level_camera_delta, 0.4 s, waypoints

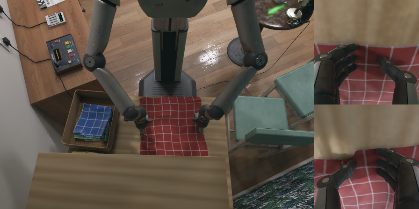R -116 1249 368, 0 100 1, 1 -1 100, 38, tips 0 -29 145, 23 27 147, 0 27 147, -23 27 146. L 219 1250 375, 1 100 2, -2 2 -100, 38, tips 0 28 145, 23 -27 147, 0 -27 147, -23 -27 146. Base. Camera 2008, -2 93 38, 100 3 0

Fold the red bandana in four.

R500502500500500500492t500505500i500496500m500495500r500496501 L500502500500500500493t500496500i500505500m500504500r500504500 B500500500
